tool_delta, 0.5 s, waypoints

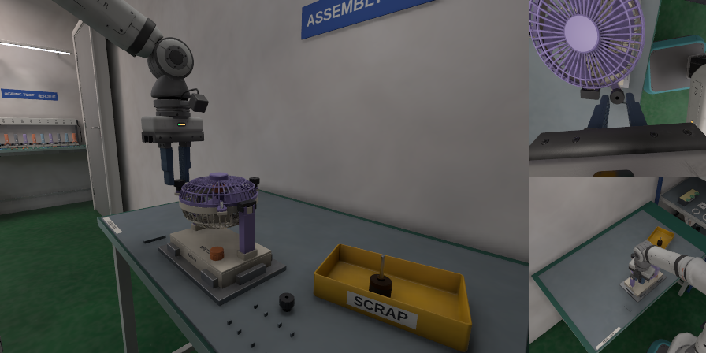R -179 106 523, 0 100 -1, -60 -1 -80, 26. Base. Camera 275, 0 19 98, 100 -1 0

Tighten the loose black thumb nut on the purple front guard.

R503505500500500369484
